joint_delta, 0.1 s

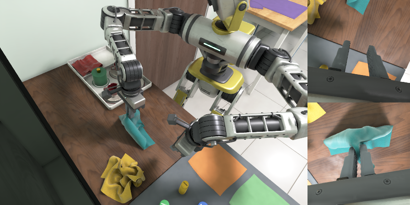R joints 104 29 -101 92 98 -84 75, 482 -106 122, 7 -1 -100, -23 -97 0, 8. L joints 105 39 -105 90 121 -70 -44, 475 108 135, -6 -39 -92, -100 -1 7, 32. Torso joints 316. Base. Camera 813 236 750, -53 -38 -76, -63 78 5

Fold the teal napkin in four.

R480496490468475517474498 L517497483534475526616500 B500500500
